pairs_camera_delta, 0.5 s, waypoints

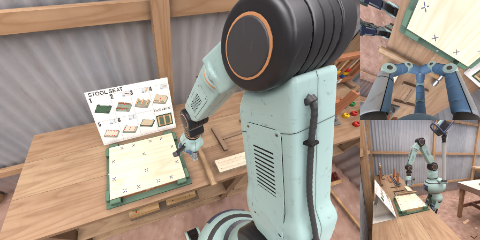R 48 148 710, 1 63 77, -29 -74 61, 0, tips 0 -6 132, 5 3 132, -5 4 131. Base. Head -16 51. Camera 1555, 0 -63 -78

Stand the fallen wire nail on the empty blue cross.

position x=-66 y=+36 z=+35 rotation rx=-0.3 ry=-0.9 rz=+0.1 grip=+18 thumb thumb_x=+0 thumb_y=+18 thumb_z=-17 index index_x=-22 index_y=-13 index_z=-24 middle middle_x=+22 middle_y=-14 middle_z=-25 | base forward=+0 left=+0 turn_left=+0.0 | head pan=+0.6 tilt=-0.1
